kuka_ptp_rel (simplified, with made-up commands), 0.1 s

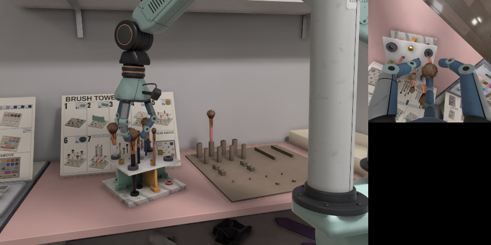R joints -49 39 84 0 51 -47, 374 451 191, -1 8 -100, -11 99 8, 42, tips 0 -29 147, 26 15 147, -25 14 146. Torso joints 313. Base. Camera -365 461 369, 96 -20 -20, -21 -98 -2

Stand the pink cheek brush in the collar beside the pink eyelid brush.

PTP_REL {A1 0.44, A2 -0.99, A3 -0.37, A4 0.04, A5 1.23, A6 0.03}
GRIP(42.7)
